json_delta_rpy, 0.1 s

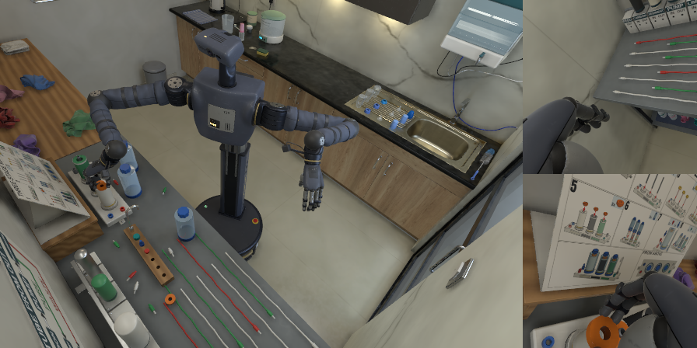R 495 -388 1080, 1 0 -100, 32 -95 0, 32, tips 15 22 125, 24 69 126, 6 70 125, -10 43 55, -22 42 50. L 360 429 1211, 0 0 -100, -94 -34 0, 96, tips 15 12 123, 21 -106 124, 4 -106 125, -13 -107 122, -28 -104 102. Base. Camera 1092 370 2079, -67 -11 -74, -27 96 11

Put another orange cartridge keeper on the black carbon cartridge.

{"right": {"position": {"x": -12.9, "y": -20.5, "z": 0.8}, "rotation": {"roll": 0.0, "pitch": 0.4, "yaw": -1.6}, "grip": 0.18}}
